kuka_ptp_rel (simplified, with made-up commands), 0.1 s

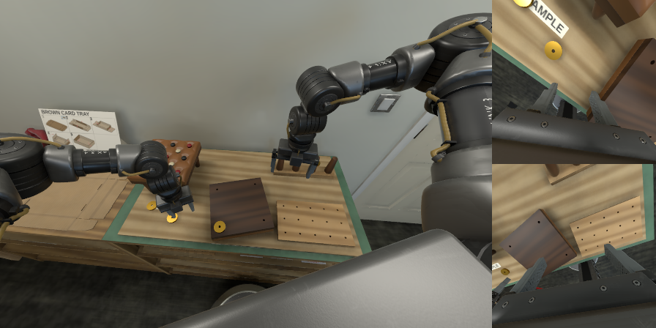R joints 112 40 -116 125 -71 7 21, 439 -270 285, 0 0 -100, -48 -88 0, 110. L joints 87 17 -113 100 -67 -6 -1, 479 132 127, 0 0 -100, 12 -99 0, 61. Torso joints 901. Base. Head -16 49. Camera 125 -22 744, 63 -18 -75, -27 -96 0

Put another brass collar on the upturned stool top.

R: PTP_REL {A1 0.02, A2 0.05, A3 0.00, A4 0.05, A5 0.00, A6 -0.01, A7 0.00}
L: PTP_REL {A1 0.07, A2 1.95, A3 0.21, A4 -1.59, A5 0.00, A6 0.73, A7 0.61}
